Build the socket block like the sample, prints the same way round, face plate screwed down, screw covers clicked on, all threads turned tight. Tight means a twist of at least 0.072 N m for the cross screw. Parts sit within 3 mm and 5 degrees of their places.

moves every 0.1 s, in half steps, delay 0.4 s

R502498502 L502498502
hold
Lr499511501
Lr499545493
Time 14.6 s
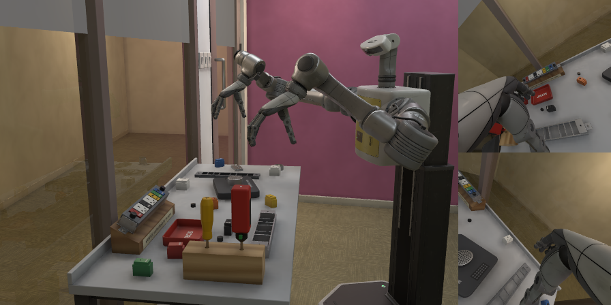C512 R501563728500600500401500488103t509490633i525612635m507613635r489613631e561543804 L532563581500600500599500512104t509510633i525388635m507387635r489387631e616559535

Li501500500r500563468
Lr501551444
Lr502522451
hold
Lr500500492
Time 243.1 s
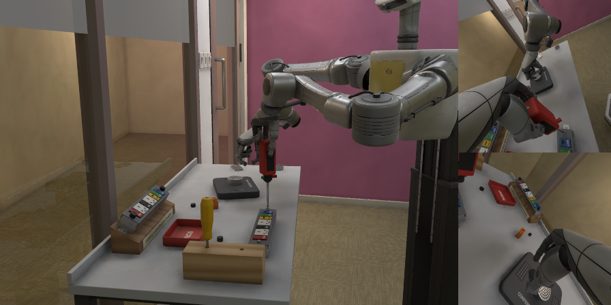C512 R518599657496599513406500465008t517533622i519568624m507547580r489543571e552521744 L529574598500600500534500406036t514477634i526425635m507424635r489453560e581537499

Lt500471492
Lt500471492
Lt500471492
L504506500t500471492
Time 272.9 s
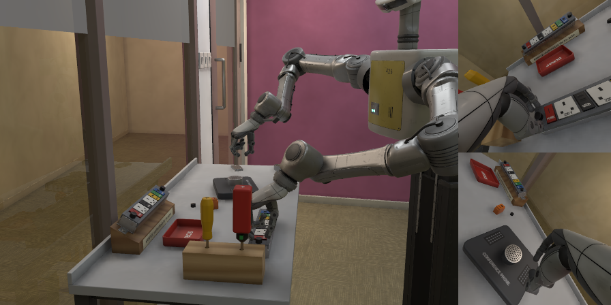C512 R513599694495599513406500466008t517533622i519568624m507547580r489543571e577510766 L518616534500600500600500503028t515471634i526427635m507427635r489457571e614549482

L452496602500502500500e414524563
L454498601
L454500601500502502500
L454500601500502502500
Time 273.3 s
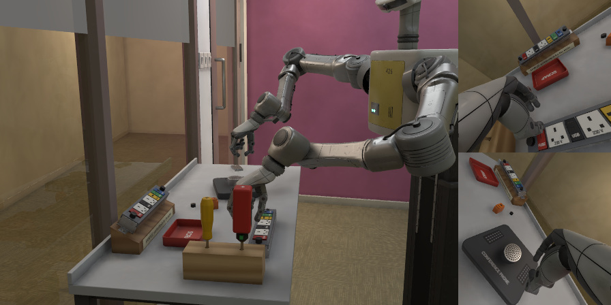C512 R512599694495599513406500466008t517533622i519568624m507547580r489543571e578509766 L511609549501600500600499502030t515472634i525427636m507426635r489457571e604550487

L454500601e428514582
L454500599500502500500
L452498600500504502500
L454500599
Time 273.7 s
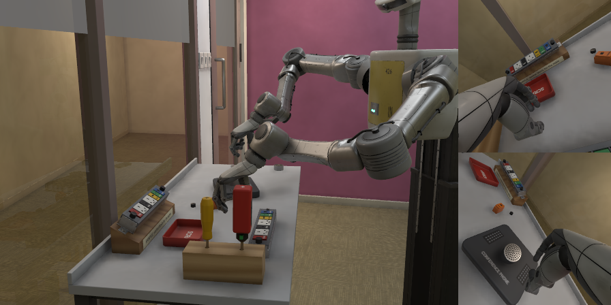C512 R512599694495599513406500466008t517533622i519568624m507547580r489543571e578509766 L500610570501600500600499501030t515472634i525427636m507426635r489457571e587555501

L454500599500502502500
L454500599e450496600
L452500600500502502500e454490603
L452498598500504502500e461490609
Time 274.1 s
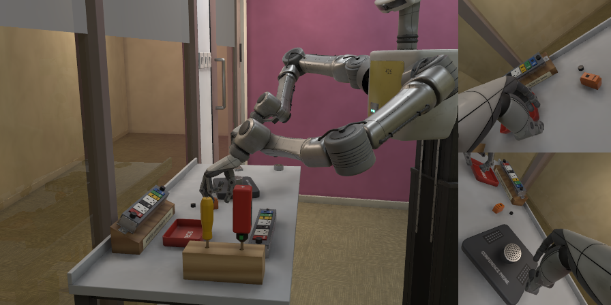C512 R512599694495599513406500466008t517533622i519568624m507547580r489543571e578509766 L490610592501600500600499499030t515472634i525427636m507426635r489457571e573558519

L454498597e469490612
L456500595e474486617
L461500587e482484613
L469498568502502502500
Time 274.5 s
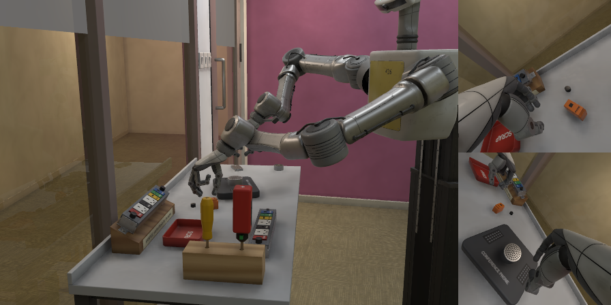C512 R512599694495599513406500466008t517533622i519568624m507547580r489543571e578509766 L478611616501600499600499497030t515472634i525427636m507426635r489457571e561557546

L480498542
L492496515
hold
L501498494500500502500
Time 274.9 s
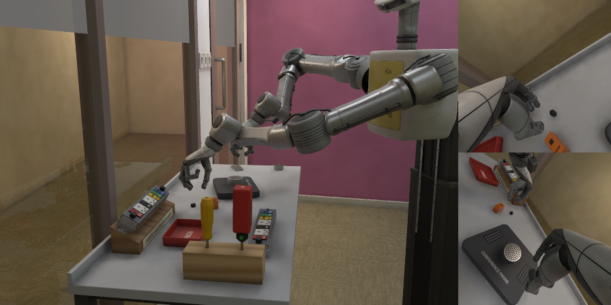C512 R512600694495599513406500466008t517533622i519568624m507547580r489543571e578509766 L470611633502600499600498496030t515472634i526426636m507426635r489457571e557554564

hold
hold
hold
hold
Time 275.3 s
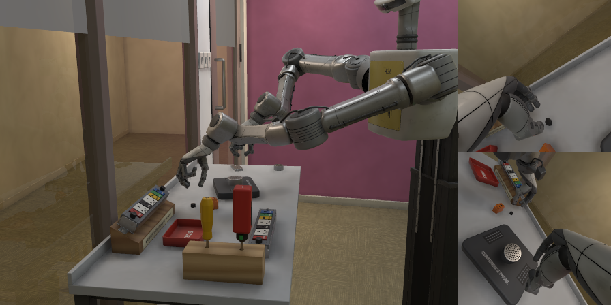C512 R512599694495599513406500466008t517533622i519568624m507547580r489543571e578509766 L468611637501600500600499496030t515472634i526427636m507426635r489457571e556553571

R504496496
hold
R502498498
hold
hold
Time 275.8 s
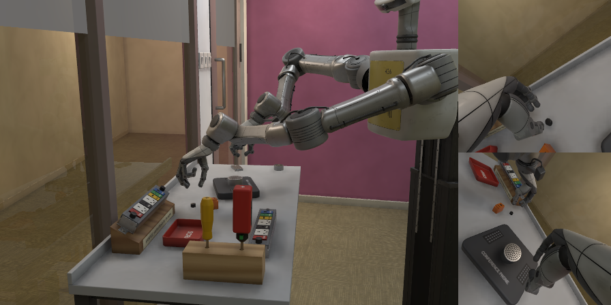C512 R512599694495599513406500466008t517533622i519568624m507547580r489543571e578509766 L468611637501600500600499496030t515472634i525427636m507426635r489457571e556553571

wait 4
L500516496500498502500
L495534494
L498542496
L500538498
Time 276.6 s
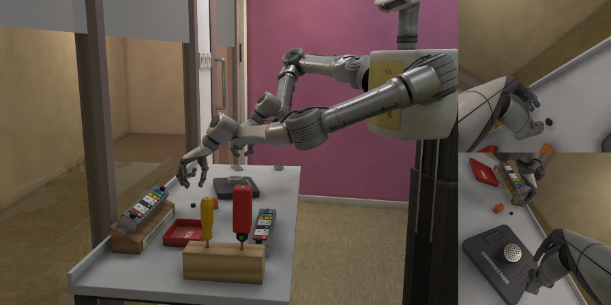C512 R512599694495599513406500466008t517533622i519568624m507547580r489543571e578509766 L468611637501600500600499496030t515472634i526427636m507426635r489457571e556553571

L504538498
L504540498
L504538498
L504534500
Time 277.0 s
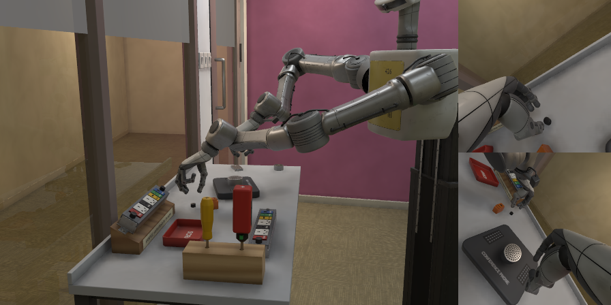C512 R512599694495599513406500466008t517533622i519568624m507547580r489543571e578509766 L467617636500600500600500497030t515472634i526426636m507426635r489457571e558556574

L504520498
hold
hold
Lt500499500i500502500m500502500
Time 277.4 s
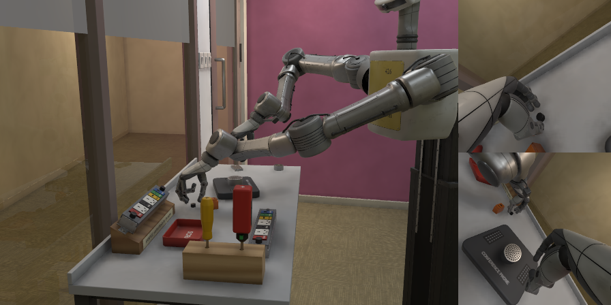C512 R512599694495599513406500466008t517533622i519568624m507547580r489543571e578509766 L467626636500600500600500496030t515472634i526426636m507426635r489457571e560560577

Lt501495500i500505500m500505500
Lt501492500i500509500m500508500
Lt502490500i500506500m500507500
Lt500497500i500506500m500505500
Lt500497500i500505500m500505500
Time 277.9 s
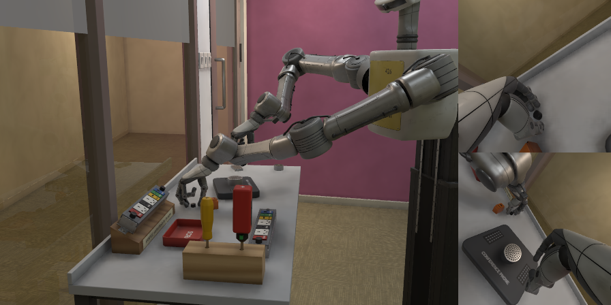C512 R512599694495599513406500466008t517533622i519568624m507547580r489543571e578510766 L467628636500600500600500497029t515472634i526427635m507426635r489457571e561561579

Lt500499499i500502499m500501499
Lt501492497i499503498m500503498r500500498
Lt501486496i499505498m500504498r500500497
Lt501487496i499506498m500505498r500500497
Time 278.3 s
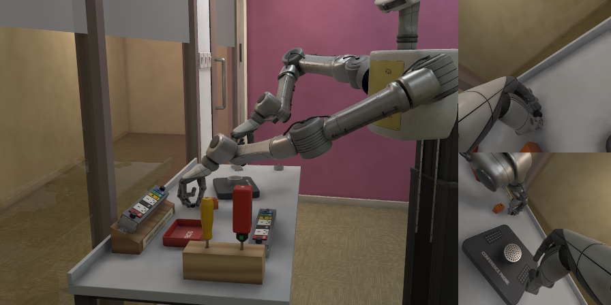C512 R512599694495599513406500466008t517533622i519568624m507547580r489543571e578510766 L467628636500600500600500497013t516464634i526434636m507435636r489457571e561561578

Lt501488497r500500497
Lt501489497i498507498m500506498r500500497
Lt501489497r500500497
Lt501489496m499506497r500499497
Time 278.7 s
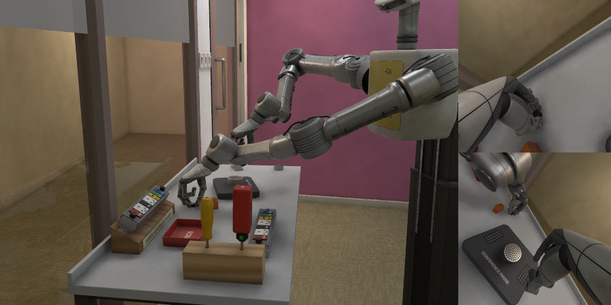C512 R512599694495599513406500466008t517533622i519568624m507547580r489543571e578510766 L467629636500600500600500497011t516462633i526436635m507436635r489457569e561561579

Lt501488496i499507498r500499497
L504496498t501488496r500499497
L504476498t501488496m500505498
L508452495t500488496r500499498e488478477
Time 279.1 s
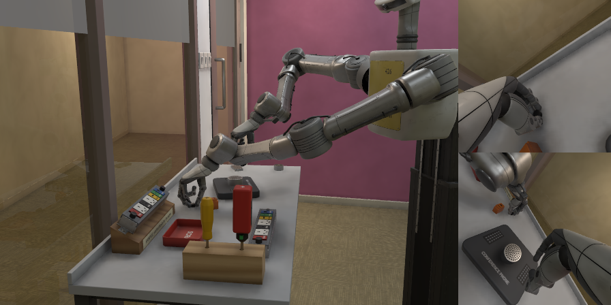C512 R512599694495599513406500466008t517533622i519568624m507547580r489543571e578509766 L467628636500600500600500497010t517462634i525436635m507436635r489457565e561561579

L523436486500504500500t500488496e484476447
L541432474500506500500t500488496r500498499e492484420
L560438462500510500500t500488496e500492403
L575450452500512498500t500488496e509498396
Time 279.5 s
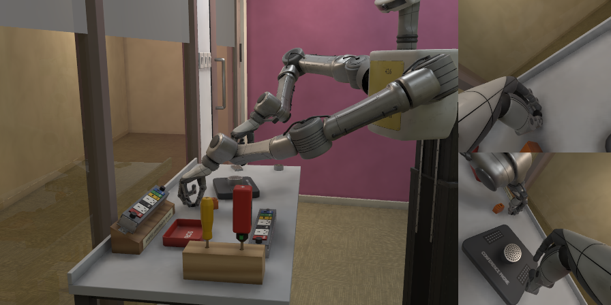C512 R512599694495599513406500466008t517533622i519568624m507547580r489543571e578510766 L467627636500600500600500497010t517462634i526436635m506437634r489455562e560561578

L585470445500512498500t500488496e519506397
L589484444500514498500t500488496e528510401
L591494444500516498500t500489496e534512406
L592496442500514498500t500489496e537508410
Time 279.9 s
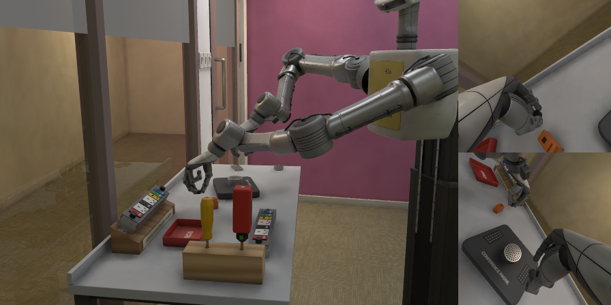C512 R512599694495599513406500466008t517533622i519568624m507547580r489543571e578509766 L474614632499600500600501492010t517462634i526436636m506437635r489453560e558557561

L592496442500514496500t500489496
L590496442500514496500t500488496m500504498
L590496442500514498500t500488496
L591500444500514498500t500489496
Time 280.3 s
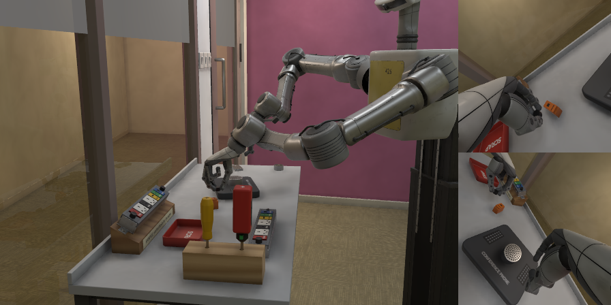C512 R512599694495599513406500466008t517533622i519568624m507547580r489543571e578509766 L492610621498600500598502483010t517462633i526436636m506437635r489453560e564559539

L589508446500514498500t500489496
L581514449500514498500t500489496e553496434
L566518459500512498500t500489497
L547518469500508498500t499489497
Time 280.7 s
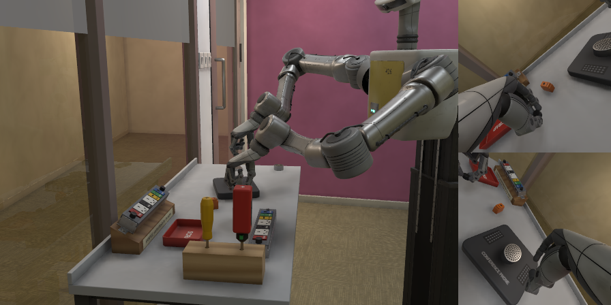C512 R512599694495599513406500466008t517533622i519568624m507547580r489543571e578509766 L511609609499600500596501473010t517462633i526436635m506436635r489453560e574561520

L527512485t499489497
L509504493t499489496
Lt499489496
Lt499489496
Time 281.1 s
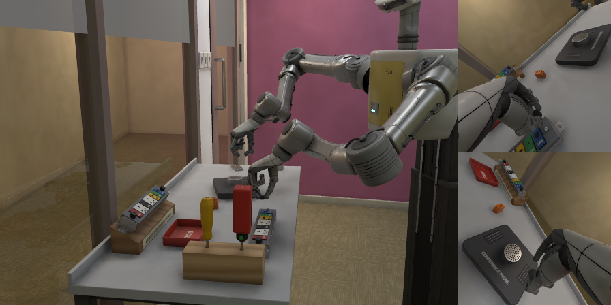C512 R513599694495599513406500466008t517533622i519568624m507547580r489543571e578509766 L527611599499600500593501464010t517462633i526436636m506436635r489453560e585561507

Lt499489496
Lt499489497
Lt499489497
Lt499489497
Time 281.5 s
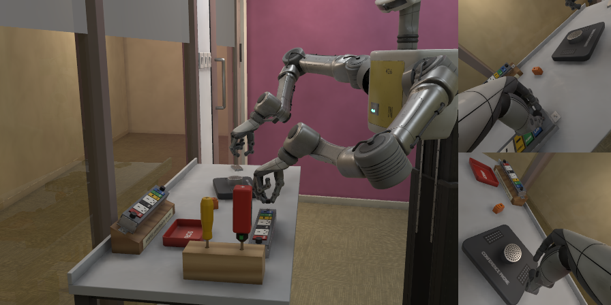C512 R512599694495599513406500466008t517533622i519568624m507547580r489543571e578510766 L530613597499600500593501463010t517462633i526436635m506436635r489453560e588562504

Lt499489496
L502500500t499489496
L502510498t499489496
L502520498t499489496i498508497
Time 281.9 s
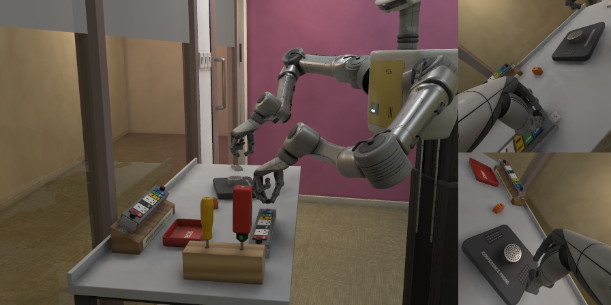C512 R512599694495599513406500466008t517533622i519568624m507547580r489543571e578509766 L530613597500600500593500463010t517462634i526436635m506436635r489453560e588562504

L502520498t499489497m500504499
L502516498t499489497
L502512498t499488497i499507498
L504510498t499490497i499505498m500503499
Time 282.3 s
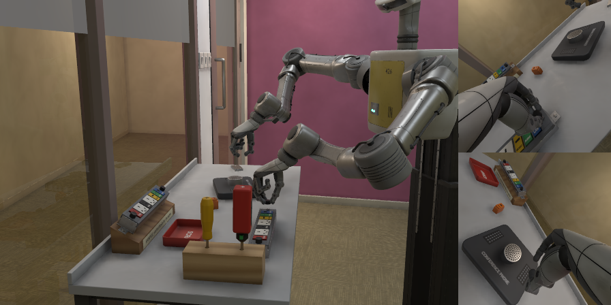C512 R512599694495599513406500466008t517533622i519568624m507547580r489543571e578509766 L530614597500600500593500463010t517462633i526436635m506436635r489453560e588562505

Lt500496499i500502499m500501499
Lt500501500i499500500m500500499
L502500500
Lt500501500i500499500m500499500
